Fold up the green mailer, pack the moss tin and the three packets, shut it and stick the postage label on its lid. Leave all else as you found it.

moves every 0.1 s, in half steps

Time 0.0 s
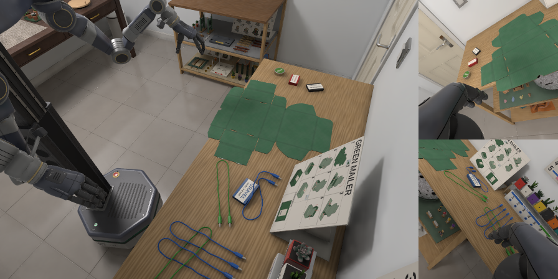C550 R400660335500600500599500489096t515488623i521606624m504606625r487607622l472604602e336668364 L469656516500600500401500511096t515512623i521394624m504394625r487393622l472396602e385654519

R498500499 L498498499
B501502499
B504507497
B508515493
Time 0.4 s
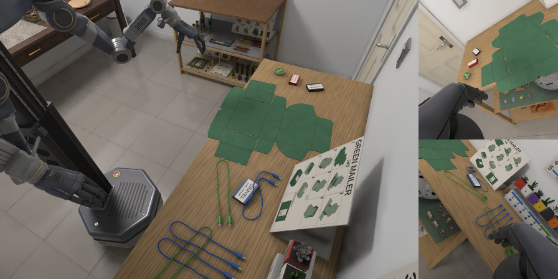C550 R400660336500600500599500488096t515488623i521606624m504606625r487607622l472604602e337668365 L470656516500600500401500512096t515512623i521394624m504394625r487393622l472396602e386654520

B512522489
B515529486
B518536484
B522542481
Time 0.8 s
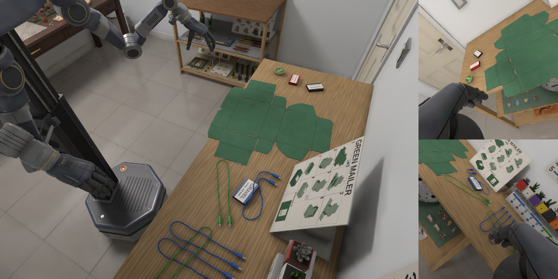C550 R405660346500600500599500484096t515488623i521606624m504606625r487607622l472604602e342668376 L483656523500600500401500516096t515512623i521394624m504394625r487393622l472396602e397654529

B525546478
B528550475
B530554473
R499498502 B531558472
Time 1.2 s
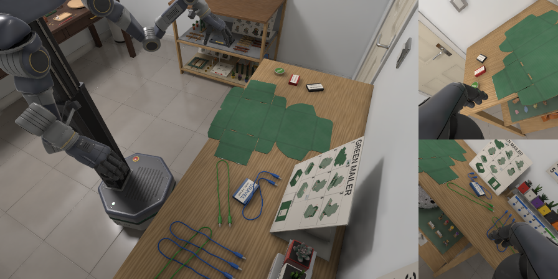C550 R413660361500600500597500476096t515488623i521606624m504606625r487607622l472604602e352668396 L505656531500600500403500524096t515512623i521394624m504394625r487393622l472396602e418654544

B532560472
B533561471
L497500503 B534561471
B534561471
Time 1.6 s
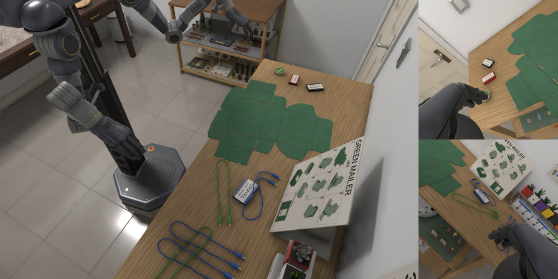C550 R424659379500600500595500468096t515488623i521606624m504606625r487607622l472604602e366668418 L530657541500600500405500532096t515512623i521394624m504394625r487393622l472396602e445654560

B533560471
B531557472
B529554474
B527551476
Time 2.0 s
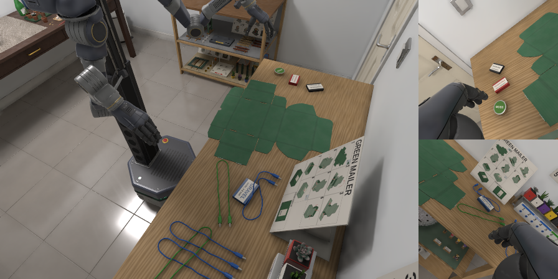C550 R436660395500600500592500460096t515488623i521606624m504606625r487607622l472604602e381668438 L555657547500600500408500540096t515512623i521394624m504394625r487393622l472396602e472654573

B525546478
B522541480
B519535483
B515529486
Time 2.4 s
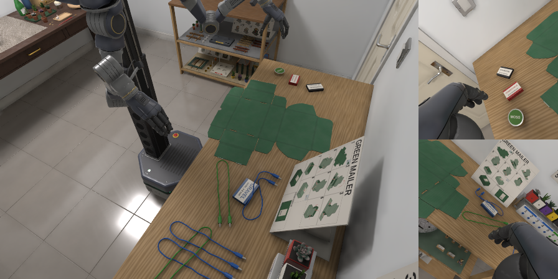C550 R445659404500600500589500455096t515488623i521606624m504606625r487607622l472604602e394668452 L573657549500600500411500545096t515512623i521394624m504394625r487393622l472396602e493654581

B511522490
B508515493
B504507496
hold
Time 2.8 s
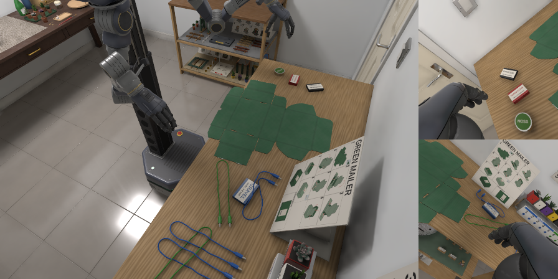C550 R447659408500600500588500453096t515488623i521606624m504606625r487607622l472604602e398668457 L578657550500600500412500547096t515512623i521394624m504394625r487393622l472396602e500654584

hold
hold
hold
hold
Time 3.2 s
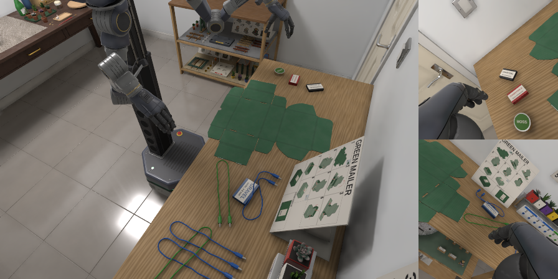C550 R447660407500600500588500453096t515488623i521606624m504606625r487607622l472604602e398668457 L577656549500600500412500547096t515512623i521394624m504394625r487393622l472396602e500654584

L501502503
R497508501e500508500 L497508501e500508500
R496522500e500524500 L496520500e500524500
R496538500e500538500 L496534500e500536500
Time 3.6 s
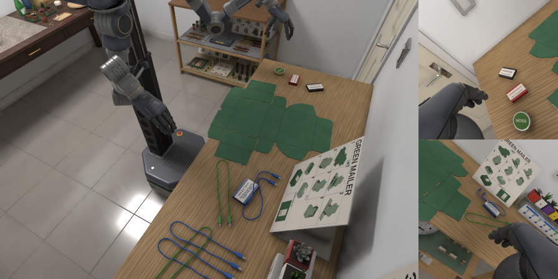C550 R447663407500600500588500453096t515488623i521606624m504606625r487607622l472604602e398670458 L578660550500600500412500547096t515512623i521394624m504394625r487393622l472396602e500657584

R498548499e504544506 L498546499e498544499
R500550500e505544509 L498550499e496546499
R499546502e504542506 L497548501e496544499
R497540501e500540500 L497542501e500542500
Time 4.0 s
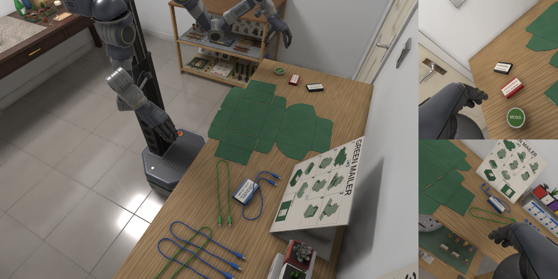C550 R447674407500600500588500453096t515488623i521606624m504606625r487607622l472604602e399680460 L578671550500600500412500547096t515512623i521394624m504394625r487393622l472396602e499667583

R496540500e500540500 L497538501e501540498
R497538501e499540497 L497536501e503538499
R497540501e500540500 L498540499e502540501
R497538501e499540497 L498538499e502540501
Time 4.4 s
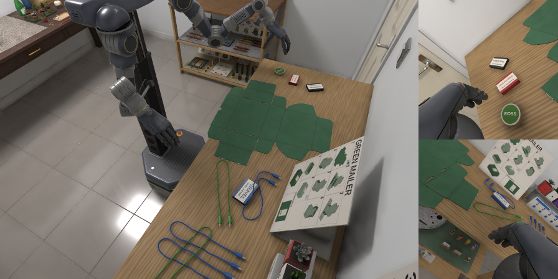C550 R447683407500600500588500453096t515488623i521606624m504606625r487607622l472604602e399689460 L578680549500600500412500547096t515512623i521394624m504394625r487393622l472396602e499676583

R497536501e496540494 L497536501e503538499
R499528502e491536484 L497526501e508534501
R497514501e493522484 L497512501e508520501
hold
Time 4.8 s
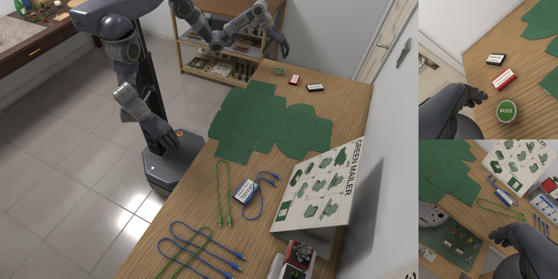C550 R447688407500600500588500453096t515488623i521606624m504606625r487607622l472604602e398696457 L578685550500600500412500547096t515512623i521394624m504394625r487393622l472396602e500683584

R498500499
hold
hold
R539502499500494496500 L505504461494506493500
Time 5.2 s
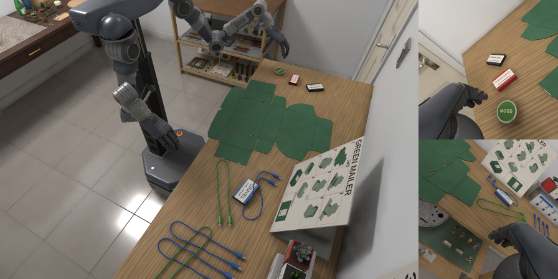C550 R448688407500600500588500453096t515488623i521606624m504606625r487607622l472604602e398696457 L578685549501600500412501547096t515512623i521394624m504394625r487393622l472396602e500683584

R579502497497488490500 L511508423490512487500
R594502497496486488500 L513510408489514485500
R594502497496486488500 L512510410489514485500
R593502498496486488500 L510510411487514484500
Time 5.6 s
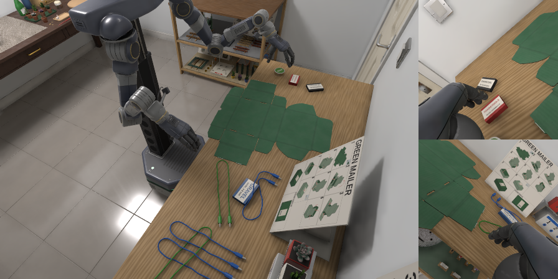C550 R469688406508600498593492463096t515488623i521606624m504606625r487607622l472604602e400695451 L581687528511599491418514556096t515512623i521394624m504394625r487393622l472396602e500685578

R593502498497486486500 L510508411487514484500
R593502498497486486500e511486455 L511508412487514484500
R594502497497486486500 L514510411488514482500
R594502497497488486500 L514510411488514482500
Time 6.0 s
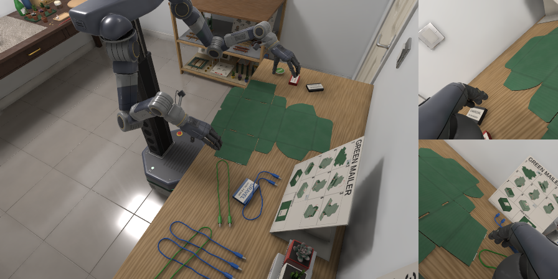C550 R490689405517598498595483474096t515488623i521606624m504606625r487607622l472604602e403692441 L585689508521596480427529562096t515512623i521394624m504394625r487393622l472396602e499686573

R594500497497488486500 L512508410487514484500
R594500497496486488500 L511508412487514484500
R594500497496486488500 L511508418489514485500e516490483
R593502498497486486500 L507504451493508491500
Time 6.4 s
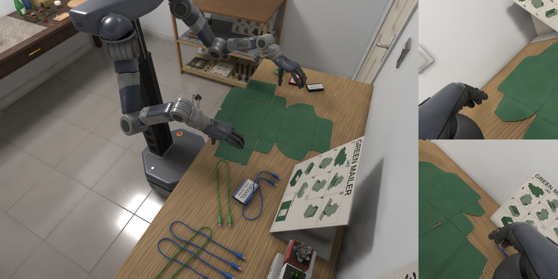C550 R511690404525597499595475484096t515488623i521606624m504606625r487607622l472604602e410687432 L588691489528591470438541567096t515512623i521394624m504394625r487393622l472396602e502685568

R593502498497486486500 L501500486
R594500497497486486500
R594500497497488486500e550468466 L499498504
R594500497497488486500
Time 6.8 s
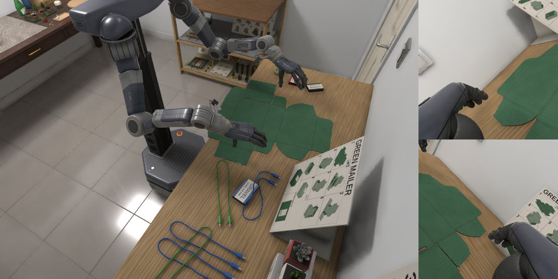C550 R533690404534594500594466494096t515488623i521606624m504606625r487607622l472604602e420681424 L588691488529591469438542566096t515512623i521394624m504394625r487393622l472396602e502685567

R594500497497486486500
R594500497497486486500
R588500496496488488500
R555498498
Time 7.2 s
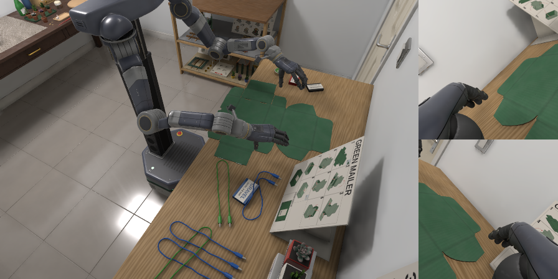C550 R552691403541591502591459504096t515488623i521606624m504606625r487607622l472604602e434673421 L588691488529591469438542566096t515512623i521394624m504394625r487393622l472396602e502685567

R517498500500498496500
hold
hold
hold
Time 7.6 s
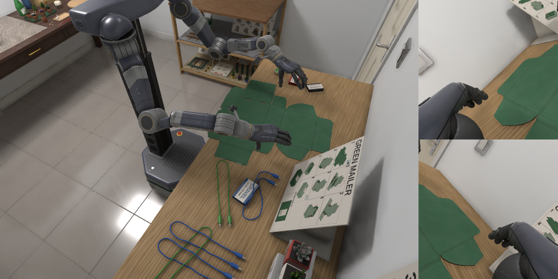C550 R553691403542591503591458504096t515488623i521606624m504606625r487607622l472604602e436673421 L588691489529591469438542566096t515512623i521394624m504394625r487393622l472396602e502685567

hold
R499498502
hold
hold
R497518503 L497520501
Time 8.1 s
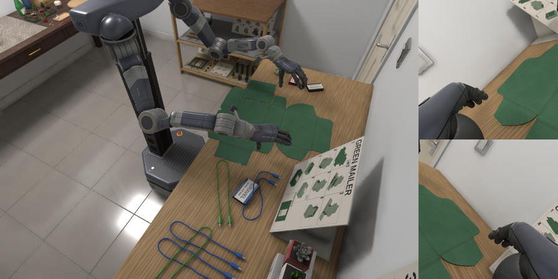C550 R553691403542591503591458504096t515488623i521606624m504606625r487607622l472604602e436673421 L588691488529591469438542566096t515512623i521394624m504394625r487393622l472396602e502685567

R497540503 L497540501
R496548505 L494548500
R494542509 L492542499
R490524520 L481526494
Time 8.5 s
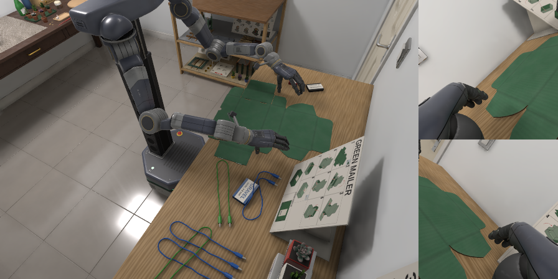C550 R553700404542591503591458504096t515488623i521606624m504606625r487607622l472604602e435676424 L587700488529591469438542566096t515512623i521394624m504394625r487393622l472396602e498687567

R483508527 L471508493500502500500
R467500530498506499500 L470500501500508500500
R451498530500510500500e453532520 L474498511501514498500
R444500532500512500500 L474498516500516500500
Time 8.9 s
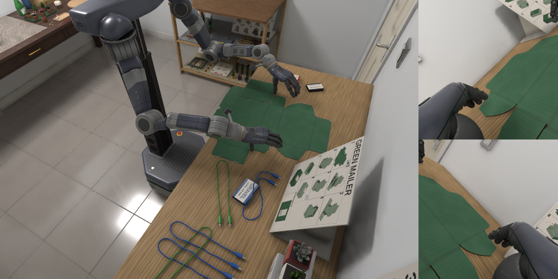C550 R546701409543590500590457501096t514489623i521606624m504606625r487607622l472604602e428682428 L582702488527591468442542570096t515512623i521394624m504394625r487393622l472396602e495689568

R445500530500514500500 L475498514500516500500
R445500530500514500500 L478500513500512500500
R446500528500512500500t502498500 L480500512
R455500525502508501500 L480500512499504502500
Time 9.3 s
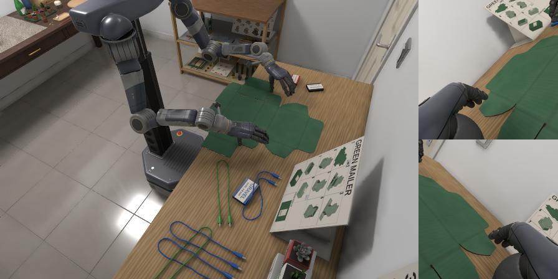C550 R534701415543590496590457492096t514489623i521606624m504606625r487607622l472604602e418690438 L577701491525591466448542574096t515512623i521394624m504394625r487393622l472396602e492690571

R466500521 L481498510500504500500
R480500512t502499500 Lt501501500
R494500504499500502500t502499500
hold
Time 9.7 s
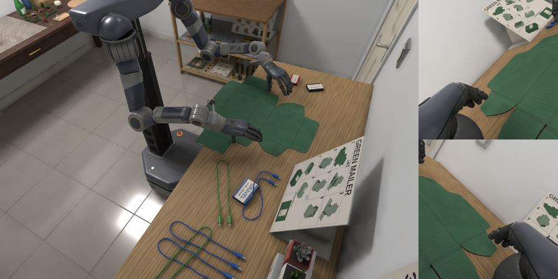C550 R530701418542591496590458490096t515488623i521606624m504606625r487607622l472604602e415692443 L575701492524591465450542575096t514512623i521394624m504394625r487393622l472396602e490691571

Lt502501500
hold
hold
L497498503
L495498502
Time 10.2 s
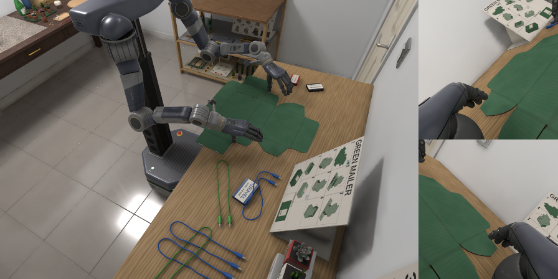C550 R530701418542591496590458490096t516487623i521606624m504606625r487607622l472604602e415692442 L575701492524591465450542575096t515512623i521394624m504394625r487393622l472396602e490691571

Rt501500500
hold
hold
R497474501500492494500 L479472498498504499500
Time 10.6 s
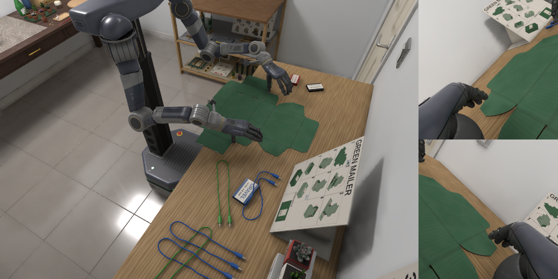C550 R530701418542591496590458491096t515487623i521606624m504606625r487607622l472604602e415692442 L574701492524591465450542576096t515512623i521394624m504394625r487393622l472396602e490691571

R497452501502484490500 L454448497498508499500
R497460501504476489500t501501501 L423460493500512500500
R497482501506470485500 L399488488499516502500
R496496499506468485500 L393502487497518501500
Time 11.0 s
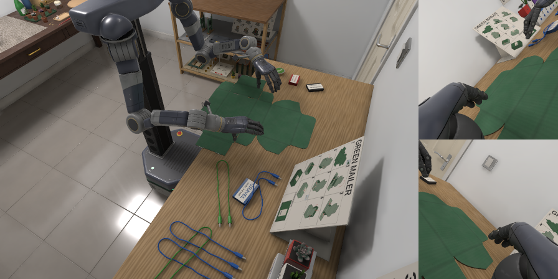C550 R530694419550586508586449507096t516487623i521606624m504606625r487607622l472604602e415690437 L557694490520590462458543580096t516513623i521394624m504394625r487393622l472396602e483694571

R496498499506468485500t500501500 L392504489498520499500t500499500
R497500497505468483500e504486474 L392504489500520500500t499499500
R496500499505468483500 L392506489500518500500
R494500498507468483500 L402512491500516500500
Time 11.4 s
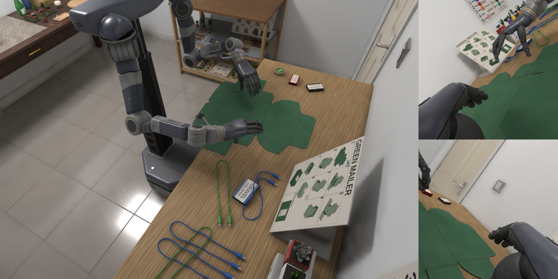C550 R530694419556579524575439525096t516488623i521606624m504606625r487607622l472604602e416687432 L533696487516590459469544584096t515512623i521394624m504394625r487393622l472396602e466698569

R494500498506468485500 L419518493499514502500
R494500498504468484500 L454524497499510502500
R494502498504468484500 L485526500
R495502496504468484500 L499522504
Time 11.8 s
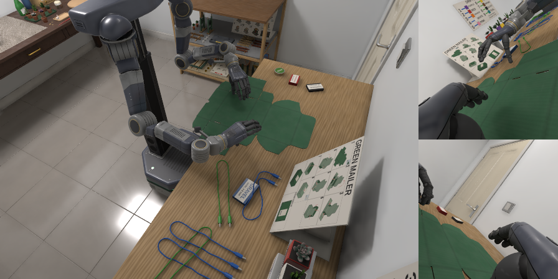C550 R529694418557571541559430539096t516488623i521606624m504606625r487607622l472604602e422683427 L525701486513590458474544586096t515512623i521394624m504394625r487393622l472396602e454698566

R495500496506470485500 L501516503
R496500499504482491500 L499514502
R500500504 L499516502
R513498522
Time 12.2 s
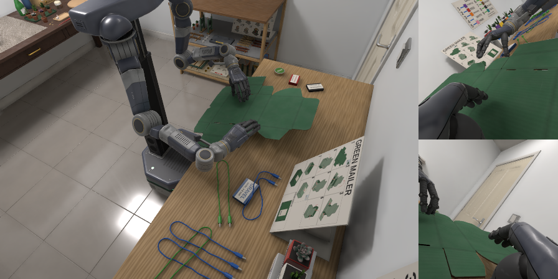C550 R529694418557567549550425543096t516488623i521606624m504606625r487607622l472604602e427679424 L525703486513590458474543586096t515512623i521394624m504394625r487393622l472396602e453698565

R526500538
R532500545
R531500540e512500507 L501504503502500501500
R517500526 L501506496514500503500
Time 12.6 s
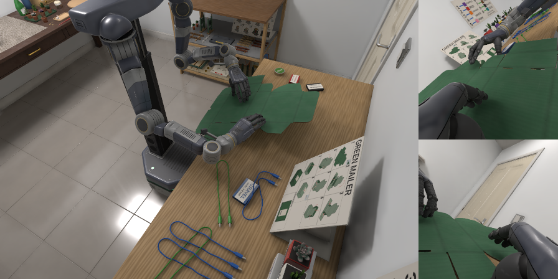C550 R535694427556567549551426544096t515487622i521606624m504606625r487607622l472604602e430680426 L525704486512591461473541587096t515513622i521394624m504394625r487393622l472396602e453698566

L502508490525500508500
R500498504 L503510488530500510500
L504510491530500510500t499499500e595492516
R499498502 L503510493531500508500t499500499
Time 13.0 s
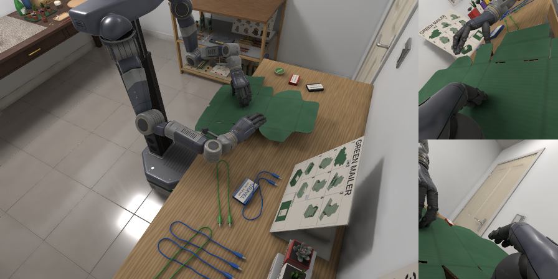C550 R536694427556567549551426544096t515487622i521606624m504606625r487607622l472604602e430680426 L526706485505598483471518594096t516514622i521394624m504393625r487393622l472396602e470697569

R499494504t500501500 L502512494533500509500t499500499
R503474514 L502514494532500511500t498502499
R509454527 L501514496529500509500
R519452540t501500500 L500514500519500506500t499500500
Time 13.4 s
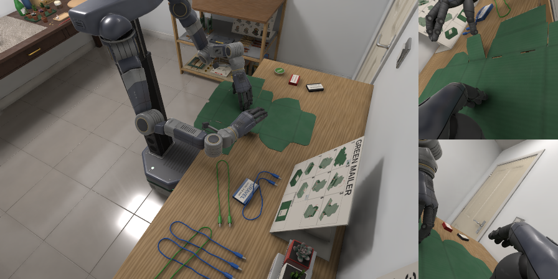C550 R537688431556567548551426544096t514487622i521606624m504606625r487607622l472604602e430680427 L526706484500600503471497596096t514516621i521394624m505394624r487393622l472396602e488692567

R530468549t501499499 Lt501498502
R538486552t501497499 L499518504t501497502m499500502
R537504553t500498499e518500509
R534522550 Lm499501503
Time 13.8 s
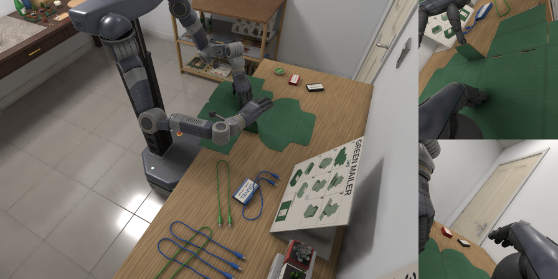C550 R544686442556567548551426544096t515483620i521606624m504606625r487607622l472604602e433680428 L526706484500600503471497596096t515512623i521394624m505394624r487393622l472396602e489692567

R529536546 Lm498500503
R522550537
R514552523
R502512501
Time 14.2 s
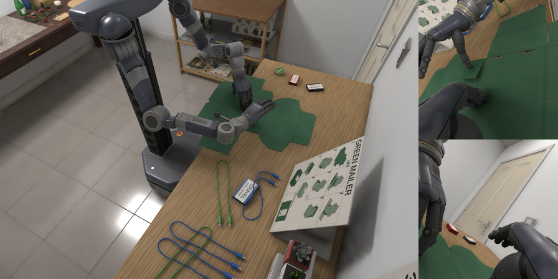C550 R548695449556567549551426544096t515484620i521606624m504606625r487607622l472604602e436682433 L526706484501600503471498596096t515513623i521394624m505394625r487393622l472396602e489692567

R490468483t499500500
R478442470t499500500 Lm498500502
R464434462e474492473 L497516503m497500501
R449438460t500503502e463496474 L499492502509504506500
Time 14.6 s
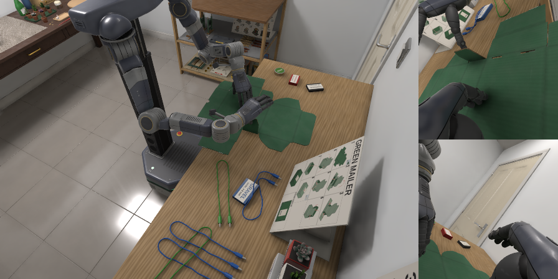C550 R542683442556567548551426544096t514484621i521606624m504606625r487607622l472604602e433681429 L526706484500600503471497596096t515513623i521394624m504393626r487393622l472396602e489692567

R437444464501500498500e456506487 L502468501509508506500
R420462479503502497500t501503502e440524510 L509464495503522503500
R405480494504506495500e428538534 L511478494497538501500m501500499
R399490505505506493500e429542554 L514494493496546500500m502500499
